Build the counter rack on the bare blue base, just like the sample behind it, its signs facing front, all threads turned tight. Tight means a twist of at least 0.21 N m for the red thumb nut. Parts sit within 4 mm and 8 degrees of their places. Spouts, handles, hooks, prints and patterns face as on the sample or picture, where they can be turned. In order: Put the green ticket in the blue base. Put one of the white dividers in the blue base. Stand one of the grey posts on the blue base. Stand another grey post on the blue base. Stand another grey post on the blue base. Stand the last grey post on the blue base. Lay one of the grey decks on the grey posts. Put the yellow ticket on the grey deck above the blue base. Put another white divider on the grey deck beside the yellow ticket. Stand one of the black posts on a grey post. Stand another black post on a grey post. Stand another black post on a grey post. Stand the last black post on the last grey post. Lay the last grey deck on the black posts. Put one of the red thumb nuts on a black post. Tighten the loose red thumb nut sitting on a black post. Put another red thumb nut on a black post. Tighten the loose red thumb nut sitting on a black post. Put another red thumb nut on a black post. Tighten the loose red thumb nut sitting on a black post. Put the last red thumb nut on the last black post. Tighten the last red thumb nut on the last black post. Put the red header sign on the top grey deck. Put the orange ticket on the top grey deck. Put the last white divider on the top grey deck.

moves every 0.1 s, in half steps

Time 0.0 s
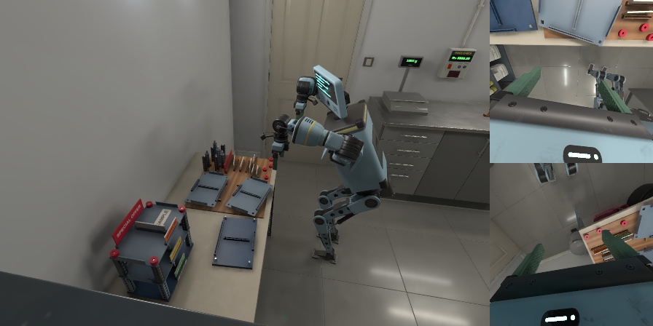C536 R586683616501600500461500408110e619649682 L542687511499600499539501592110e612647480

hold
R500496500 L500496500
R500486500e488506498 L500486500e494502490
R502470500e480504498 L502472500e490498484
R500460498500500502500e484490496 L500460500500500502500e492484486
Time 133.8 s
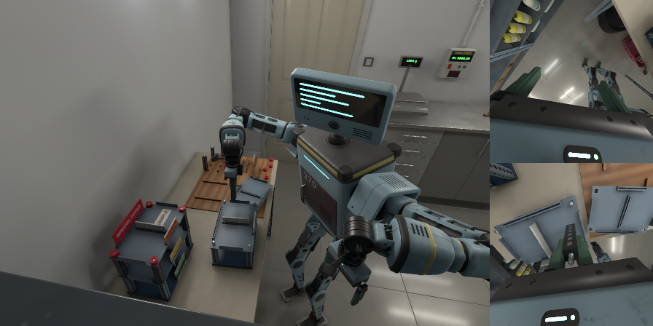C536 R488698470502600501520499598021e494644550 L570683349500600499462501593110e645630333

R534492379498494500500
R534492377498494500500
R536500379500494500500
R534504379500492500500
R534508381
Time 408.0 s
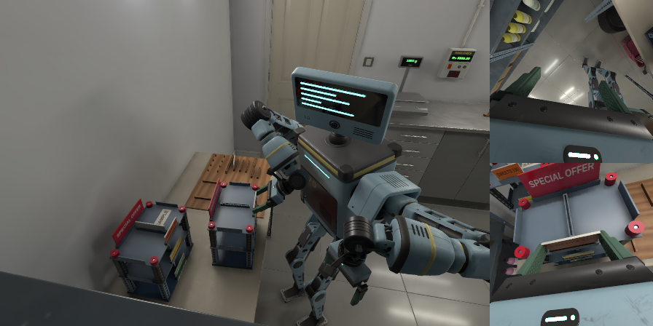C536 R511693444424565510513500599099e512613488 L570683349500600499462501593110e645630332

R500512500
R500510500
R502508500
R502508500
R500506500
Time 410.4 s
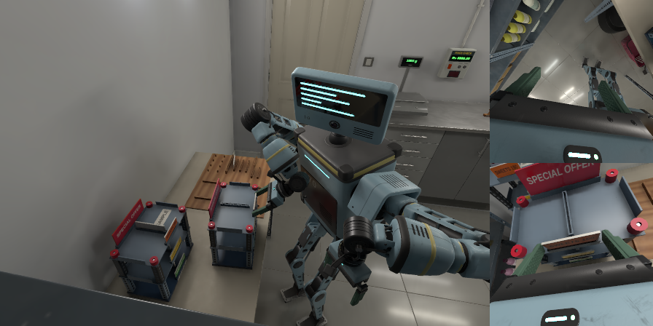C536 R511695444424564510512500599110e512614486 L570683349500600499462501593110e645630332

R500492500
R500482500500500498500
R500462500
R496446504500500500460
R484440516500500500460
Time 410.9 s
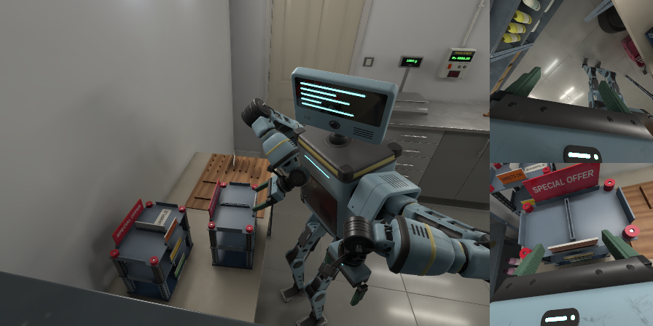C536 R510687444424564510512500599107e512610491 L570683349500600499462501593110e645630332

R473448532500502498460
R455468555498510488460
R439490575496516478460e464504615
R433514589494524470460e458520629
R438526595491530464464e462538633
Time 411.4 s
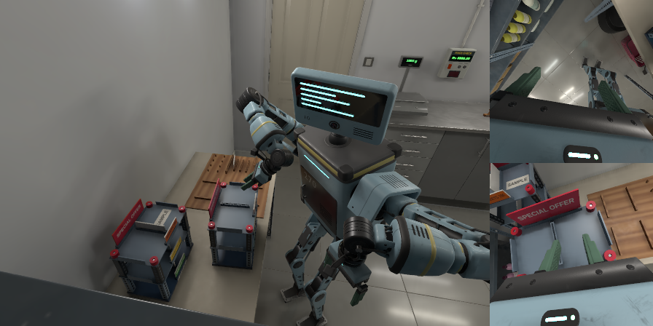C536 R497681460436575516524500597035e504609517 L570683349500600499462501593110e645631332

R448532601487532462500e474546638
R456536607485532464500
R462534611490532476500
R466532615494532486500
R470530615498532494500e524540604
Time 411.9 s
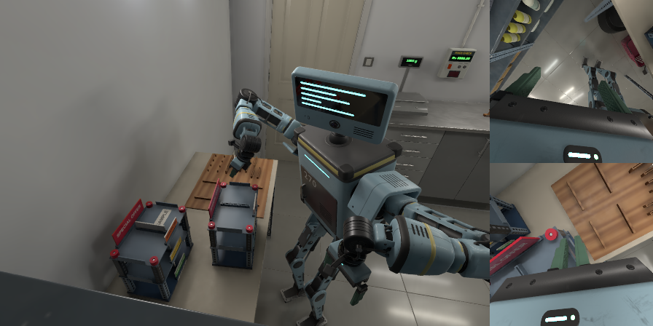C536 R485690490465591522552500585014e502623553 L570683349500600499462501593110e645630332

R474530614500532500500e532536594
R478530616502532502500
R480532618500532500500
R482532618498530498500
R486534616496530496500
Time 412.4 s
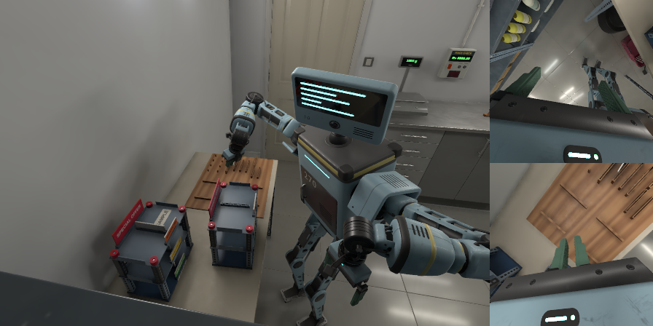C536 R479699522474592530575499566014e513637580 L570683349500600499462501593110e645630332

R490536612492530492500
R492540612488532490500
R494542612486532492500
R496546610484532492500
R498548608484532492500
